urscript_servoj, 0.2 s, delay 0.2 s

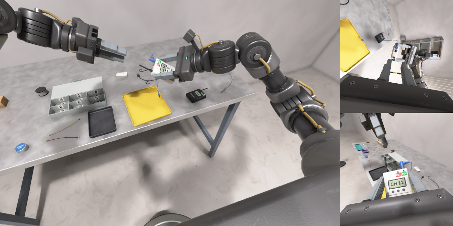R joints 56 40 -32 117 -60 -12 -113, 584 -124 1110, 52 78 -35, 85 -43 30, 61. L joints 85 21 -55 75 -69 27 -55, 600 -5 1169, -7 -90 -44, -45 -36 82, 26. Torso joints 723. Camera 124 -22 1415, 62 -19 -76, -29 -96 0
servoj([0.9733, 0.7049, -0.5504, 2.0428, -1.0556, -0.2139, -1.9738]) # right
rq_move(113) # right
servoj([1.4875, 0.3674, -0.9632, 1.3135, -1.2023, 0.4671, -0.9653]) # left
rq_move(195) # left
set_torso([0.723])

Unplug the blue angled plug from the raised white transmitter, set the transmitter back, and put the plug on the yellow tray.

servoj([1.0266, 0.6935, -0.5804, 2.0413, -1.1127, -0.1300, -1.9742]) # right
rq_move(136) # right
servoj([1.4809, 0.3424, -0.9677, 1.3040, -1.1971, 0.4509, -0.9416]) # left
